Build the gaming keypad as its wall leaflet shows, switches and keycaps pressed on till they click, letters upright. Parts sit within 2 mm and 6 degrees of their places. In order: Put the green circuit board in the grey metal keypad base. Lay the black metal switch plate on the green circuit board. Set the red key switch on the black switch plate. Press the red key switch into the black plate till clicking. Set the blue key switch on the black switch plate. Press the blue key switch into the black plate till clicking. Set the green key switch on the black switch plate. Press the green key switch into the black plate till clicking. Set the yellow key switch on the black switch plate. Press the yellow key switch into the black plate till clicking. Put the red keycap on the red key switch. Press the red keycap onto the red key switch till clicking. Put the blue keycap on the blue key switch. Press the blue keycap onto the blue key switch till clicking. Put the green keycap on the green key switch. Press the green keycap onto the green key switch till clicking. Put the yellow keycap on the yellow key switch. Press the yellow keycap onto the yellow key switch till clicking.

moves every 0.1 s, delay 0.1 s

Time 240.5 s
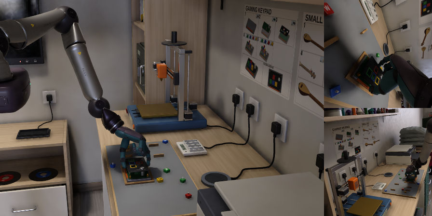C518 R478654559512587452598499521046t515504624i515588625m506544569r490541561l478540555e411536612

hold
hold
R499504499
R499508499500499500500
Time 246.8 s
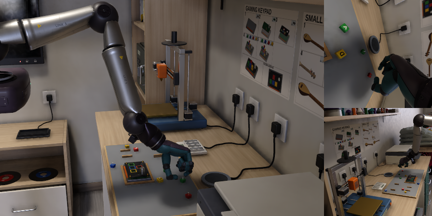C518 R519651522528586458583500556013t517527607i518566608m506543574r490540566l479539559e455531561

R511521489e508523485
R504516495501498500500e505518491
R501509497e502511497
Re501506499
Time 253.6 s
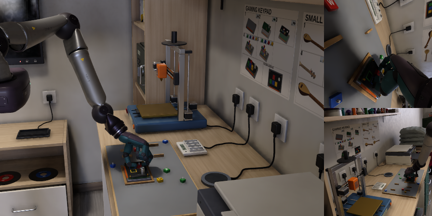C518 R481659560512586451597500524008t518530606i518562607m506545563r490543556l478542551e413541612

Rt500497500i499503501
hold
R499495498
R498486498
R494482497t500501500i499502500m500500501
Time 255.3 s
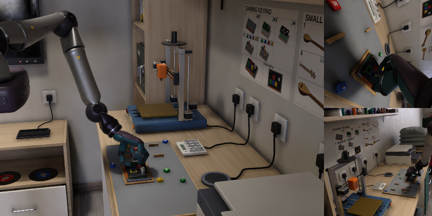C518 R477657559514587452597498524011t518528606i518564605m506543574r490540566l479539559e411539612

Ri499503506
R497507501t500499500i499504506
R497498501i499505506
R496489501499497502500
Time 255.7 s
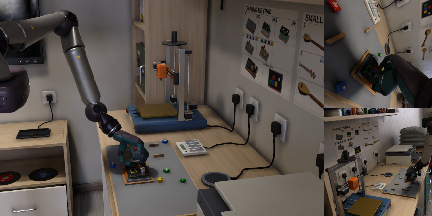C518 R477657559514587452597498524011t518528606i518565607m506543574r490540566l478539559e411539612

R493483503499492502500
R489480506501485501500i500503502
R483484508502481501500i500499498
R480491509503478502500i501497497
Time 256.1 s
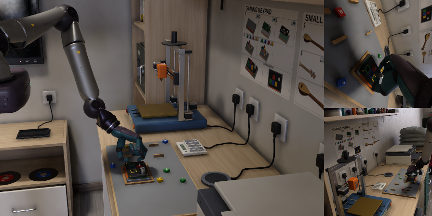C518 R474652561517587454594500534014t518527606i517570612m506543574r490540566l478539559e413531610

R479497511503477502500
R480500511503476502500i500499498
R480501511503476502500
R480501510503477502500
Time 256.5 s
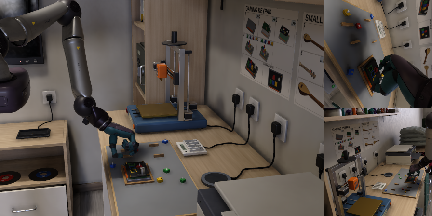C518 R468651565527588462582500557013t518527606i517567608m506543574r490540566l478539559e416529608

R479501510503477502500
R480502510503477502500
R480505510502477503500e503513501
R481508509502478503500e502518502
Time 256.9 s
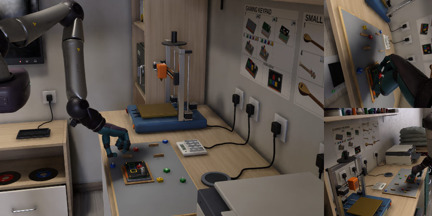C518 R462651569534590472564500577013t518527606i517567608m506543574r490540566l478539559e418532607

R485514507502482502500
R489518504502488501500
R494515501501493501500
hold
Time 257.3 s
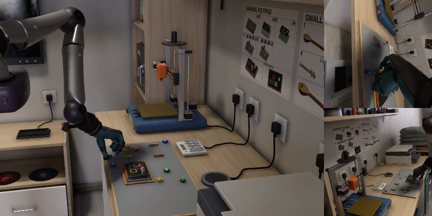C518 R458656572536591480548500588013t518527606i517567608m506543574r490540566l478539559e419539608

hold
hold
hold
R500508499500501500500
R500515500500502500500
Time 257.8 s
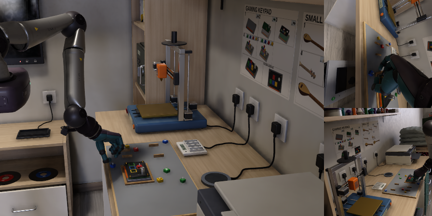C518 R457658572536591481546500589013t518527606i517567608m506543574r490540566l478539559e419540608

R499519500
R499517500
R499511499
hold
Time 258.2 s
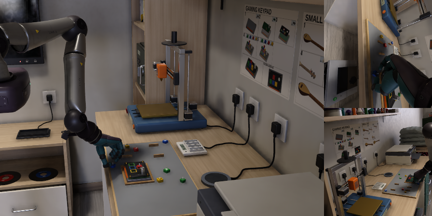C518 R457663572536591480548500588013t518527606i517567608m506543574r490540566l478539559e420545607

hold
hold
hold
Rt500504500i501495500
hold
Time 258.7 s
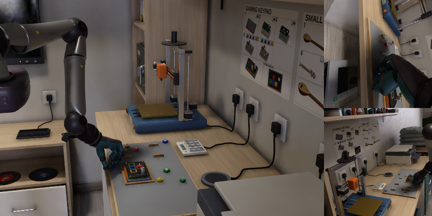C518 R457664572536591480548500588012t518528606i517566608m506543574r490540566l478539559e420546607

Rt500504500
Ri500495500
Rt500502500i500495500
Rt500498500i500495500
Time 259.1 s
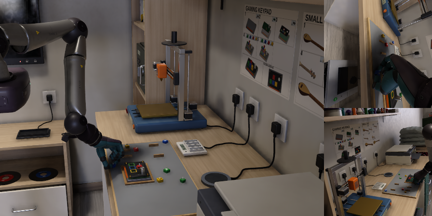C518 R457664572536591480548500588005t518532606i518560608m506543574r490540566l478539559e420546607

Rt500499499i500499499
Rt500502498i500498498m500500499r500500499l500500499
Rt501506497i501497497m500500497r500500497l501500497
Ri501496498
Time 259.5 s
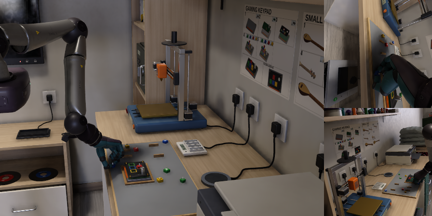C518 R457664572536591480548500588004t518532605i518559607m506543573r490540565l479539558e420546607

R499494499t500505499i501494498m500500497r500500497l501501497
R500485499m500500497r500500497l501501498
R501475498500499500500m500500497l500500498
R503469496500496500500t500505498m500500497r500500497l500500498
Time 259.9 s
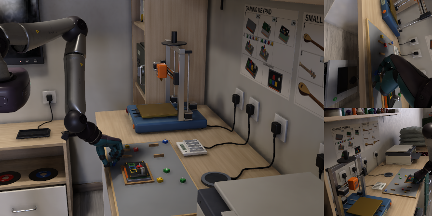C518 R457662572536591480548500588004t518533606i518559608m506543569r490540561l479540555e420544607

R508469494500491500500e502481496
R513474491501485500500m500500497r500501497l500501498
R517482488500480500500
R519488487500478500500m500500497r500501498l500501498
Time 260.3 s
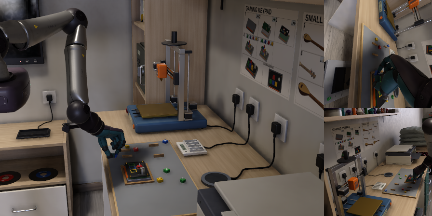C518 R461652570538591486535500594003t518533606i518559608m506543566r490541558l479541553e422537606

R519494486500477500500
R519497486500477500500
R519498486501477500500m500501499r499501499l500501499
R519499487501478500500
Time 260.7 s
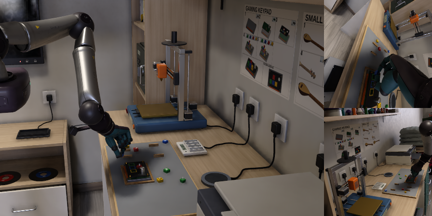C518 R467650567541591495513500599003t518533606i518559608m507543564r490541557l478541552e427540602

R519500486500478500500e517522485
R519502487500478500500
R516507488500480500500
R512513491500485500500
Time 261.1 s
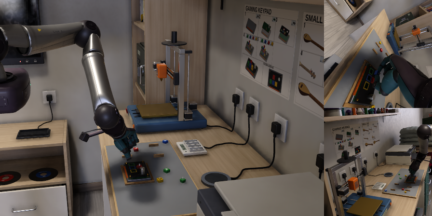C518 R474651563540591506484500599004t518533606i518559608m506544563r490542556l478542551e434549596

R507515494
R503511497500496500500
hold
hold
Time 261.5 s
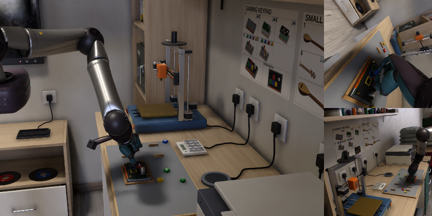C518 R476655562540591509477500597004t518533606i518559608m506544563r490542556l478542551e437553594

hold
hold
R500503499500502500500
R500507498500503500500
R500510498500503500500
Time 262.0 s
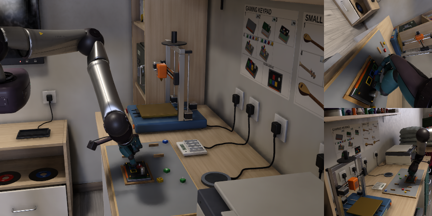C518 R476656562540591509478500598004t518533606i518559608m506544563r490542556l478542551e437553593

R499510499
R499509499
R499507499
hold
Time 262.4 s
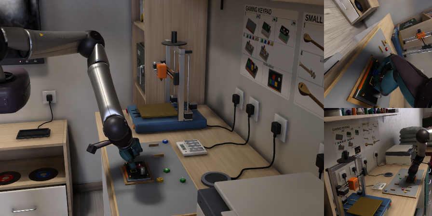C518 R476659562540591508480500598004t518533606i518559608m506544563r490542556l478542551e437555592

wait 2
Rt500502499i501497498
Rt500501500i500499500
Rt500498500i500502500
Rt500495500i499504500
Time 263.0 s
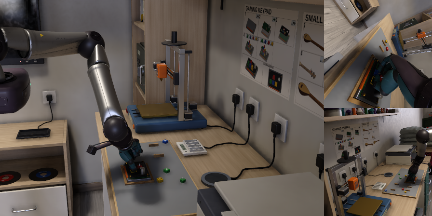C518 R476659562540591508480500598004t518533606i518560608m506544563r490542556l478542551e437555592

Rt500495501i499505500
Rt500496501
Rt500498500
Rt500498500i500502501
